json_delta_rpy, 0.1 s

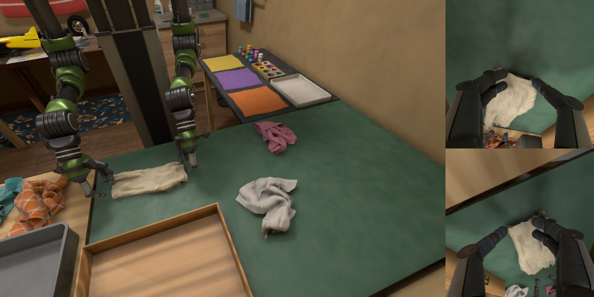R 472 -184 49, -2 23 -97, -96 26 8, 40, tips 0 -29 146, 12 28 146, -12 28 147. L 474 99 51, -1 -18 -98, 98 19 -5, 40, tips 0 29 145, 12 -28 147, -12 -28 146. Base. Camera 986 84 600, -69 21 -70, 32 95 -4

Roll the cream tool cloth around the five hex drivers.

{"right": {"position": {"x": 2.8, "y": -3.8, "z": -0.2}, "rotation": {"roll": 2.4, "pitch": 0.6, "yaw": -2.9}}, "left": {"position": {"x": 2.7, "y": 2.6, "z": -0.3}, "rotation": {"roll": -1.9, "pitch": 0.0, "yaw": 1.0}, "grip": 0.32}}
